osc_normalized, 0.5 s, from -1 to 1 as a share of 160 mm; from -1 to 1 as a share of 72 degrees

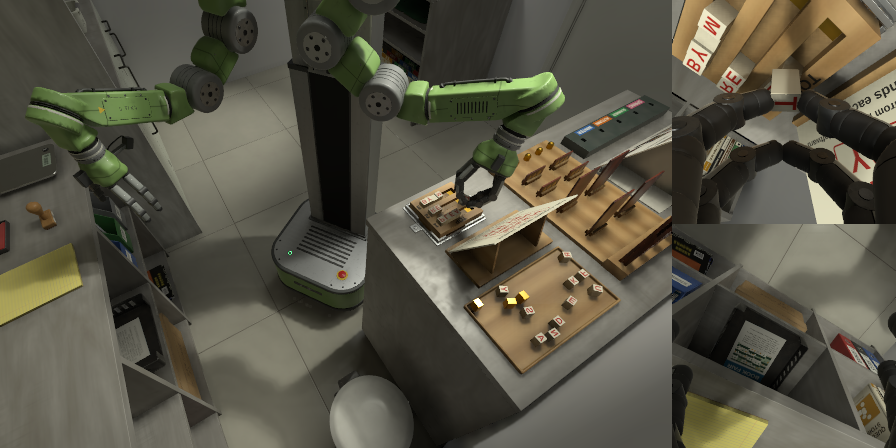R 503 -251 119, 0 0 -100, 0 100 0, 126, tips 18 -74 147, 18 74 147, -18 74 147, -18 -74 147. L 137 473 99, 38 -20 -90, -5 97 -24, 13, tips 18 15 146, 18 -14 146, -18 -7 143, -18 6 143. Base. Camera 750 458 736, -52 -30 -80, -45 89 -4

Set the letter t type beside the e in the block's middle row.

[-0.001, -0.004, -0.001, 0.000, 0.000, 0.000, -1.00, 0.000, 0.000, 0.000, 0.000, 0.000, 0.000, 0.000, 0.000, 0.000, 0.000, 0.000, 0.000, 0.023, -0.321, -0.046, 0.237, -0.054, -0.429, 1.00, 0.000, 0.000, 0.000, 0.000, 0.000, 0.000, 0.000, 0.000, 0.000, 0.000, 0.000, 0.000, 0.000, 0.000, 0.000]
